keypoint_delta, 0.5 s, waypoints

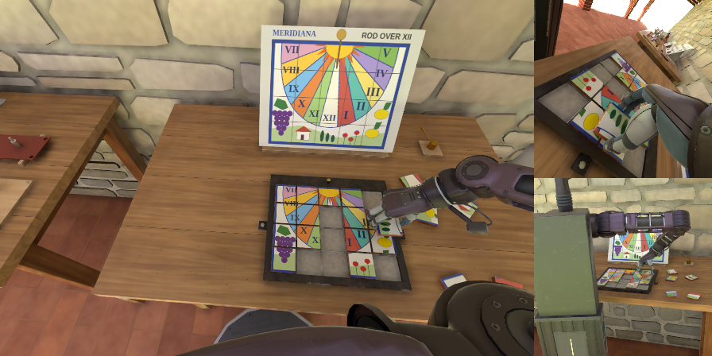R 278 525 231, -1 100 0, -100 -1 3, 52, tips 13 2 105, 20 67 105, 5 67 105, -9 36 48, -18 34 43. Base. Camera 1434, 0 83 56, 100 0 0

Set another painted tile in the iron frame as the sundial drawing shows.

R451499470477500532527501464t500508500i500495499m500497499r500500500l500500501 B500500500
